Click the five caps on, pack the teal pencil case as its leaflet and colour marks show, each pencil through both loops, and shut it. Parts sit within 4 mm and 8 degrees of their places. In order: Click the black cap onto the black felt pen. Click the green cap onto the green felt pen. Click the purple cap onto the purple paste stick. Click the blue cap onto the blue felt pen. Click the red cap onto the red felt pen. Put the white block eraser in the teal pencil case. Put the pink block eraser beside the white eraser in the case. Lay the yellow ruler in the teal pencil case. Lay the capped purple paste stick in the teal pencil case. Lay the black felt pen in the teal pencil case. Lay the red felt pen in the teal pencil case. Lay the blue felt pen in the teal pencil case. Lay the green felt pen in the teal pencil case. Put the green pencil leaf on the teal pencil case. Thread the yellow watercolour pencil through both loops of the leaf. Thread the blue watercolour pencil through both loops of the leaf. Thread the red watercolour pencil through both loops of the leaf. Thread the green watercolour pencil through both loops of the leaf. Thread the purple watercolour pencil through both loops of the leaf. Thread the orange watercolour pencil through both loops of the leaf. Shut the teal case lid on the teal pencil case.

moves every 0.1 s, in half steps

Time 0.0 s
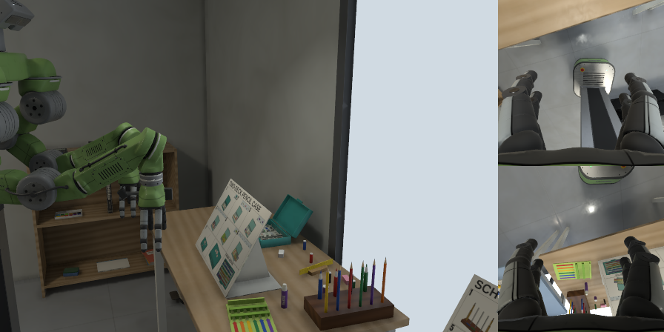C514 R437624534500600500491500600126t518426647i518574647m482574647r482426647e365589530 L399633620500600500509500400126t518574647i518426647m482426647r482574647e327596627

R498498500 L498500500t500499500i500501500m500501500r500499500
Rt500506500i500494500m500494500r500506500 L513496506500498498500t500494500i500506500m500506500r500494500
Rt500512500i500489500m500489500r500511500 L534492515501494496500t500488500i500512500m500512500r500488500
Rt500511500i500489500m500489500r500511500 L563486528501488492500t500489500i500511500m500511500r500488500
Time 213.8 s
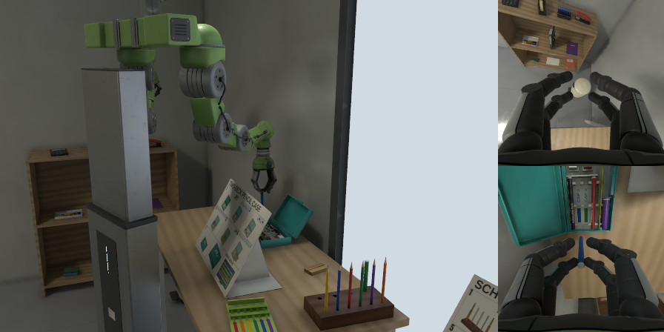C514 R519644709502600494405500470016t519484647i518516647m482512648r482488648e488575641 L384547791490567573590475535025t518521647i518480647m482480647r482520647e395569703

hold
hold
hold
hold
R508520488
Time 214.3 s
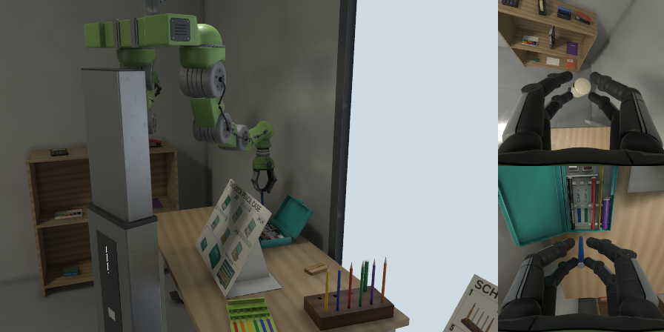C514 R519644709502600495405500470016t519484647i518516647m482512648r482488648e488575641 L384547791490567573590475535025t518521647i518480647m482480647r482520647e395569703

R514538476503498499500
R519536456
R520516439
R522512431500500500500
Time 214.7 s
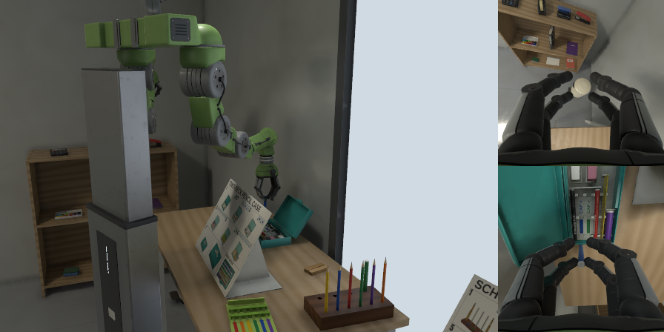C514 R523650700502600496405501469016t519484647i518516647m482512648r482488648e488580635 L384547791490567573590475535025t518521647i518480647m482480647r482520647e395569703

R520518430
R519528436
R517536440
R517544446
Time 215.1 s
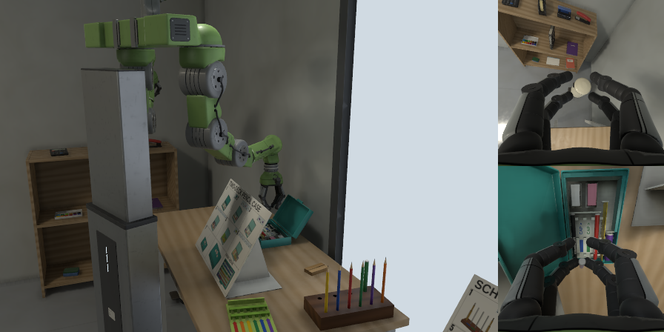C514 R527657687502600496405500469016t519484647i518516647m482510648r482490648e487585625 L384547791490567573590475535025t518521647i518480647m482480647r482520647e395569703

R514550451
R513556458498500499500
R510560465
R507556475
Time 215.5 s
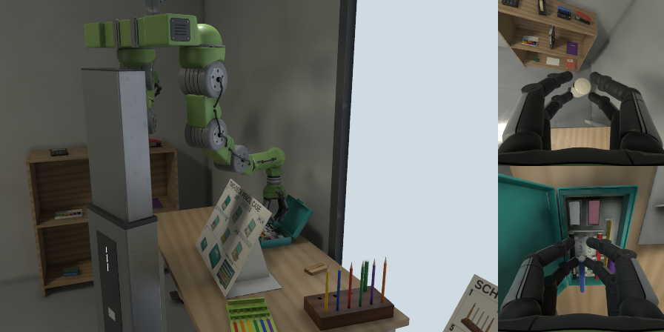C514 R529668680502600494405500469016t519484647i518516647m482509647r482490647e487589620 L384547791490567573590475535025t518521647i518480647m482480647r482520647e395569703

R503548484
R501530489m500499499r500501499
Rm500499499r500502499
R501498498m500498498r500503498
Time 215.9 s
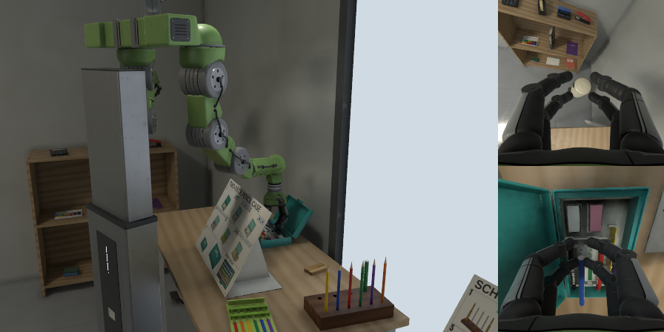C514 R530674679502600494405500469016t519484647i518516647m482510647r482490647e487591620 L384547791490567573590475535025t518521647i518480647m482480647r482520647e395569703

Rm500496498r500504498
Rm500495497r500505497
Rm500492497r500507497
hold
hold
